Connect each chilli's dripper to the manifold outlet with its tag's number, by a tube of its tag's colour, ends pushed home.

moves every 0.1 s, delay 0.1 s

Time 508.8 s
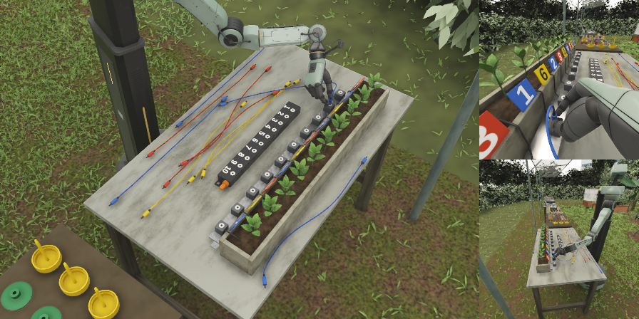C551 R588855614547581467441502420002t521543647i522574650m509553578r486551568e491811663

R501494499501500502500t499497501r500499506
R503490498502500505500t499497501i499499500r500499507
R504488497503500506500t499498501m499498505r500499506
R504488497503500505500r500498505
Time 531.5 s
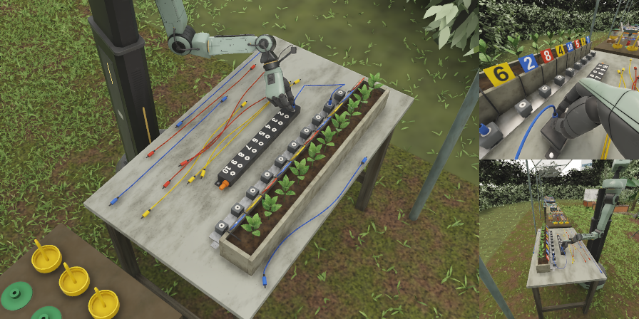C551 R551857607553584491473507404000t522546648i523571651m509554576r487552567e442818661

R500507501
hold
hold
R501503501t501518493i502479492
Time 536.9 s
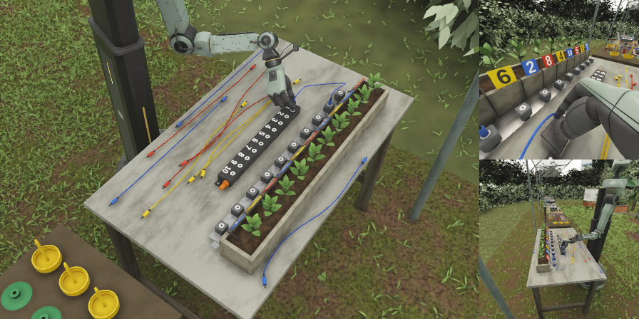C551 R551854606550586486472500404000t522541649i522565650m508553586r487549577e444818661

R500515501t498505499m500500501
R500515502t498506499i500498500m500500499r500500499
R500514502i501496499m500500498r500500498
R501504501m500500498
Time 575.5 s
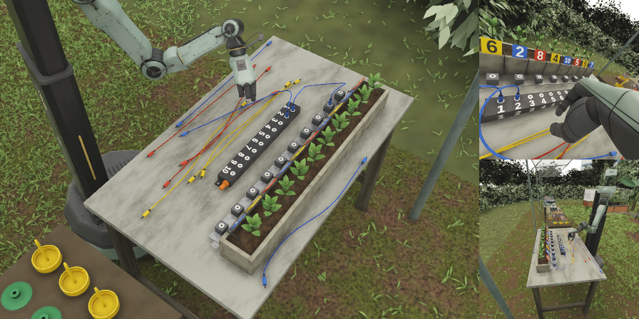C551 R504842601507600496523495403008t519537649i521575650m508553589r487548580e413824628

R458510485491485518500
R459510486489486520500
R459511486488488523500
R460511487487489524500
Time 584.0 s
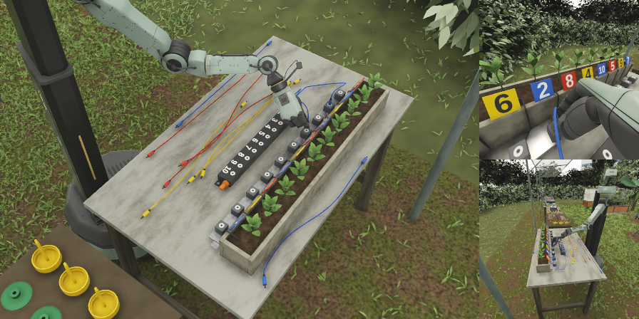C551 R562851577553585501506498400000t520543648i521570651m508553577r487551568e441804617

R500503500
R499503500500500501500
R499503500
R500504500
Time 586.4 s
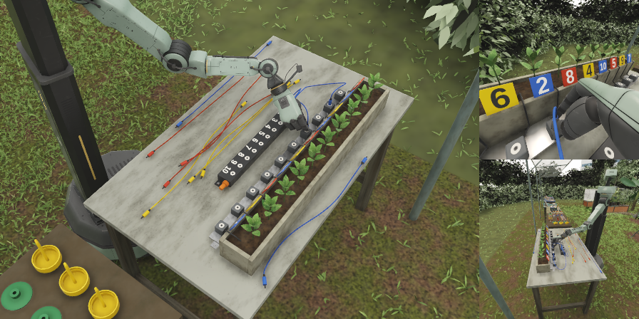C551 R562854577552585502506498400000t519544648i521569651m508554576r487552568e441804617

Rt500499500
hold
Rt500499500i500500499
Rt500497500i499503500
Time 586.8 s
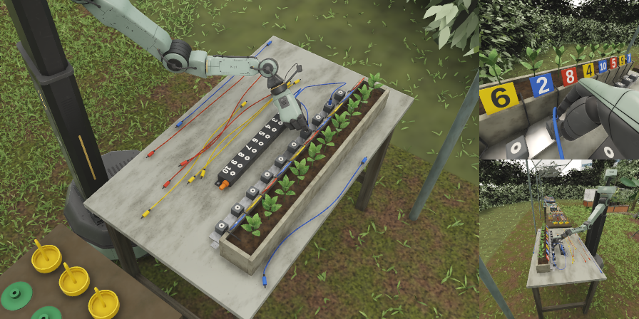C551 R562854577552585502506498400002t519542648i521571651m508554576r487552568e441804617

Ri499504500
Rt501497500
Rt500499500m500501504r500498505
R501499500i500500499m500498508r500499506
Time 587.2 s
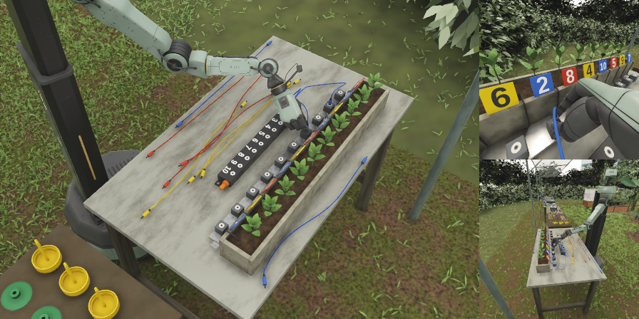C551 R562854577552585502506499400007t520539648i521575651m508554578r487550570e441804617

R501496500501500501500m500496508r500499506
R502492500i500499500m500499507r500499506
R502490500501500501500m500502504r500499506
R502491500501500502500m500502504r500499505
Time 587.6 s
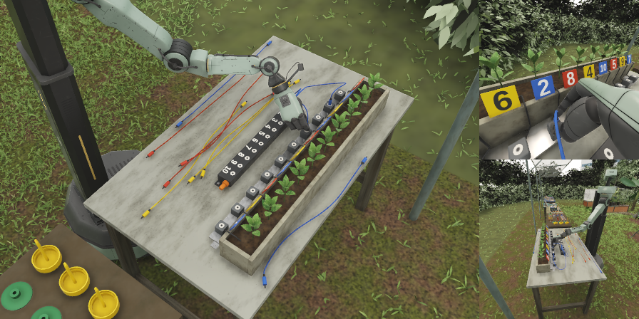C551 R563851577551586503506500400005t520539648i521574650m508553586r487549577e442802617

R501494500
hold
Rm499499502
Rt500501500i500497500
Rt500504500i501494500
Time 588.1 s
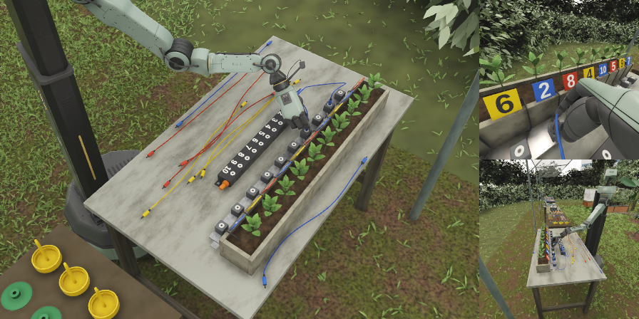C551 R563850577550587503506500400005t520539648i521573651m508552589r487549580e443801616

Rt500504500
Rt500504500
Rt500501500i500497499
Rt500505498i501492497m501500498r500500498
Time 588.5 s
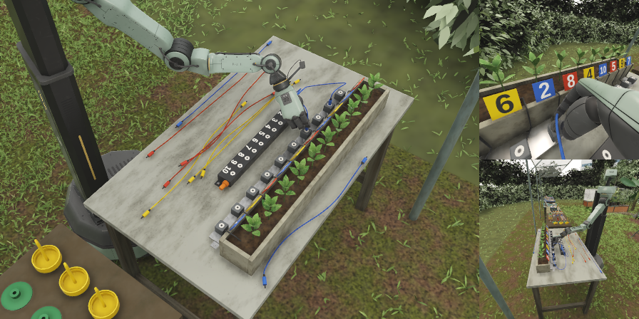C551 R563850577550587503506500400000t520543649i522567650m507552590r487549580e443801616

Rt500502500i500499500m501500500r500499500
Rt500503499i500498499
Rt501507498i501493498m500500498r500500498
Rt501513496i502487495m500500496r500500496
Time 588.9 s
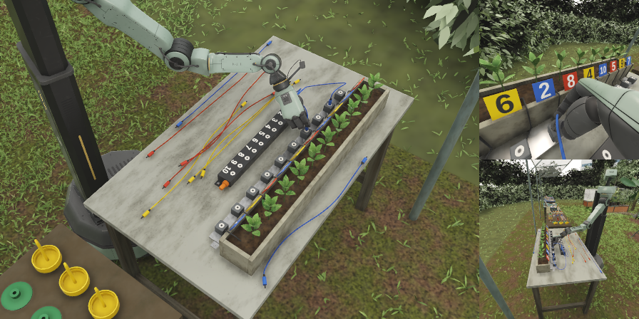C551 R563850577550587503506500400000t520544648i522566650m508552588r487548578e443802616

R500500500t501511497i502488496
R500502500m500500496r500500496
R500505500t501509497i502490497m500500496r500500497
R499508501i502491497m500500496r500500497
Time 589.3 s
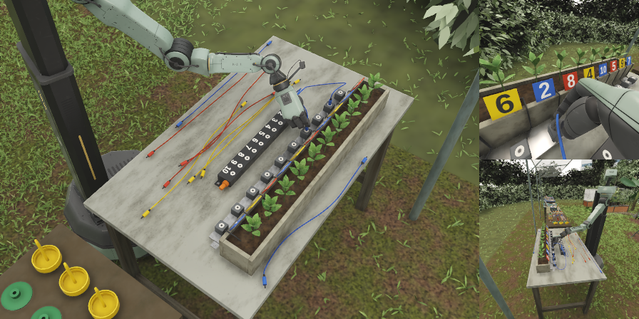C551 R563850577550586503506500400000t520545648i522565650m508552583r487548574e443801616

R498510501t500508498i501492498m500500496r500501497
R499512501t500507498i501493498m500500496r500501497
R499514500r500501497
R498516500t500506498i501494498m500501497r500501497
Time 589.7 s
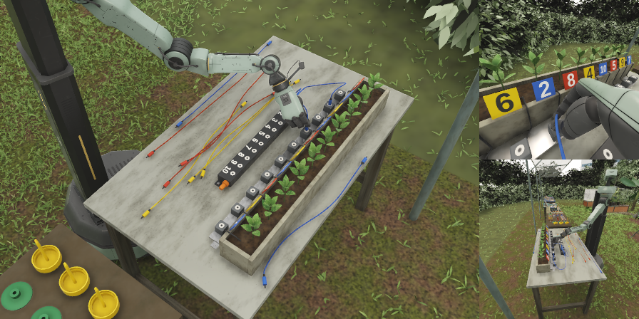C551 R563851577551586503506500400000t521544648i523565650m508552579r487549570e443802616

R498517500t499505499i500496499r500502499
R498517500t499505499m500501500
R498516501r500501501
Ri500496499m500500502r500500502
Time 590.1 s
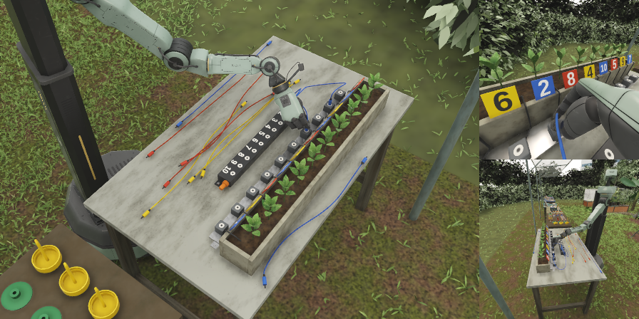C551 R563852577551586503506500400000t521544649i523565650m508554578r487551569e443802616

Rt499504499i500497499m500499503r500499502
Rt499503499i500498499m500499504r500499503
Rt499502499m500499504r500499503
R498512502t499502500i500499500m500500504r500499504
R499506502t499504499i500497499
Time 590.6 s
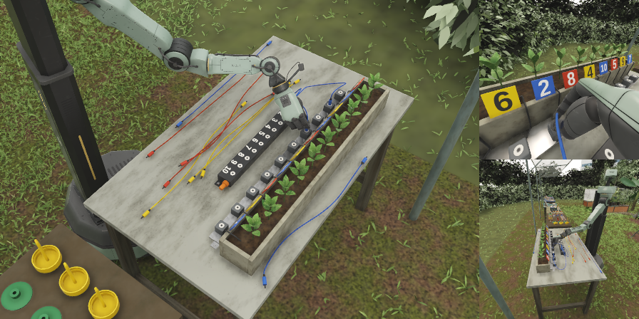C551 R563852577551586503506500400000t521544648i523565650m508552582r487550573e443802616

R500501502t499507498i500493498m500501500r499500500
R500500501t499506498i500494498m500500497r500501497
R499499501t500504499i501495499
Rt500502499i500498499m500499500r500499500
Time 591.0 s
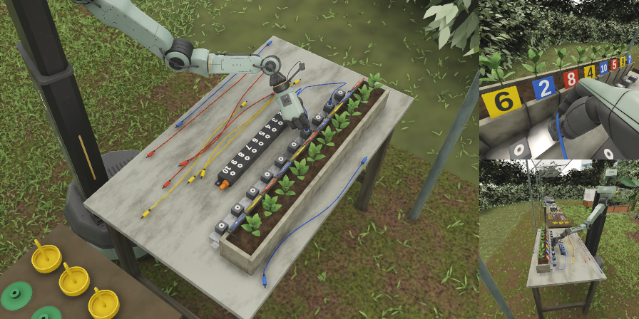C551 R563852577550587503506500400000t520545648i522566650m508553582r486550573e443802616

Rt500497500i500503499m500500505r500499505
Rt500494500i499506499m500500507r500499507
Ri499507500m500500503r500499506
Rm500500503
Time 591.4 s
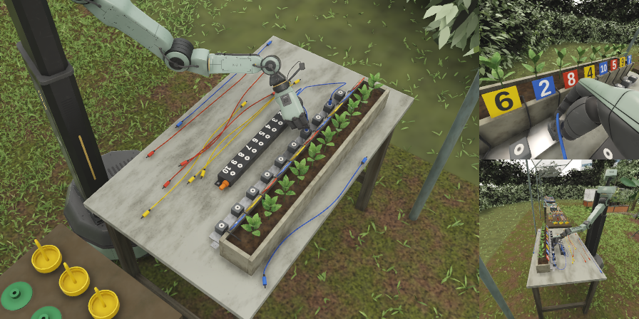C551 R563852578550587503506500400001t520541648i522570650m508552587r487549578e443802617

R499498500t500498500m499500502r500500501
R490493501t500498500i500502500
R480487503
R474481509500499500500
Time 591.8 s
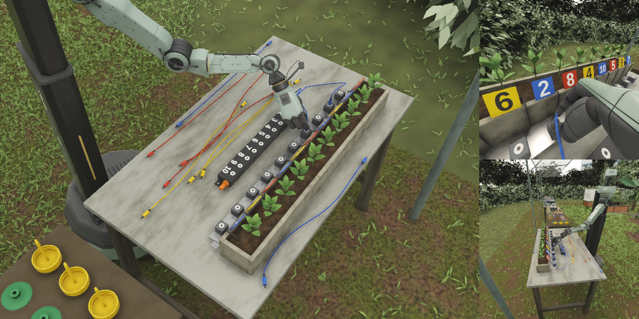C551 R558849578550587503506500400007t519538648i521575650m508552589r487548580e439806617

R472476514500498501500
R476478516498492507500
R482482517497483515500
R487487519496477519500
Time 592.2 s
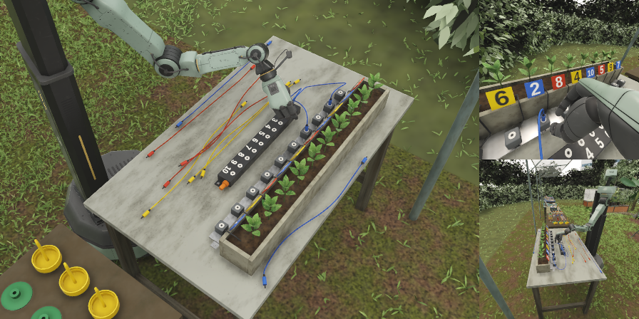C551 R547840585540592507519499402007t519537648i521575650m507553589r487549580e432812619

R490490521494475520500
R491494523492475519500
R492497525491475517500
R493498527490475515500
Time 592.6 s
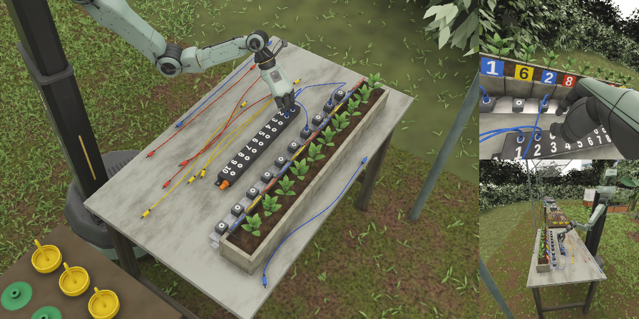C551 R542837595510599505555499416007t519537648i521575650m507553589r487549580e435810621

R493500527489475514500
R493502528488474513500
R493503529487474511500
R492504529486474509500
